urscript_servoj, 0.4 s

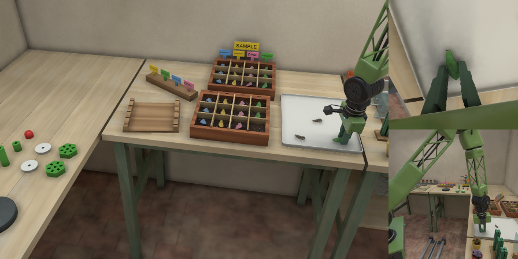R joints 11 40 129 -21 5 -56, 686 -133 4, 11 -5 -99, 90 -42 12, 20. Torso joints 622. Base. Camera -31 787 831, 72 -35 -60, -43 -90 1
servoj([0.1975, 0.6899, 2.2529, -0.3579, 0.0849, -0.9712])
rq_move(205)
set_torso([0.622])
set_base([0.000, 0.000, 0.0000])

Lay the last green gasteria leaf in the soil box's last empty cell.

servoj([0.1975, 0.6668, 2.2476, -0.2725, 0.1120, -1.0574])
rq_move(231)
